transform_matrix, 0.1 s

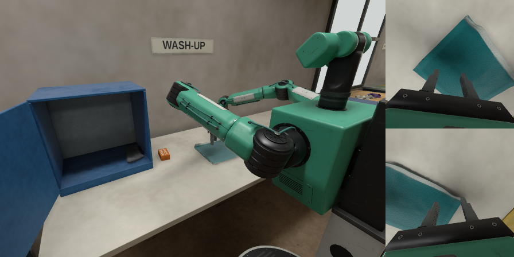R 744 -153 89, -2 1 -100, 58 -81 -2, 51. L 618 22 94, -1 0 -100, 57 -82 -1, 50. Base. Camera -207 656 607, 80 -47 -38, -51 -86 0
right matrix: 0.811 0.585 -0.020 0.744 0.585 -0.811 0.009 -0.153 -0.011 -0.019 -1.000 0.089; gripper: 0.051
left matrix: 0.820 0.573 -0.013 0.618 0.573 -0.820 0.004 0.022 -0.008 -0.011 -1.000 0.094; gripper: 0.050
base: 0.000 0.000 0.000

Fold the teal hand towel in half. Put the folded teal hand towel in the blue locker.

right matrix: 0.892 0.451 0.000 0.740 0.451 -0.892 0.006 -0.134 0.003 -0.005 -1.000 0.088
left matrix: 0.897 0.442 0.005 0.597 0.442 -0.897 0.005 0.008 0.007 -0.002 -1.000 0.091
